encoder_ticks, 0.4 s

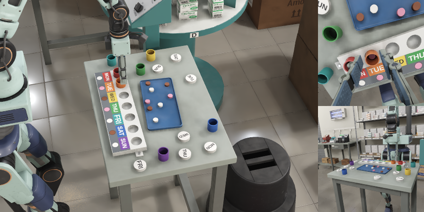R joints -26 31 -13 121 12 29 9, 424 105 69, 0 -1 -100, -9 -100 1, 42. Torso joints 421. Camera 226 -1313 1329, 16 69 -71, 97 -24 -1
1750,2403,1902,3423,2189,2383,2154,42,421

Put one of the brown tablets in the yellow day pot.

1801,2490,1888,3240,2200,2484,2108,30,422
